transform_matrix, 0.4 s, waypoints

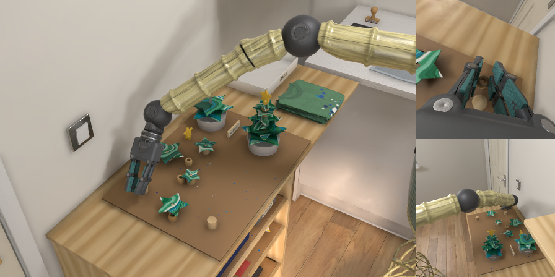R 890 305 67, -10 70 -71, 99 14 0, 22. Camera 98 1034 1151, 44 -62 -65, -83 -56 -3
matrix: -0.099 0.991 -0.095 0.890 0.701 0.137 0.700 0.305 0.706 0.002 -0.708 0.067; gripper: 0.022

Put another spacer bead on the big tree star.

matrix: -0.058 0.997 -0.058 0.834 0.710 0.082 0.699 0.282 0.702 0.000 -0.713 0.214; gripper: 0.018
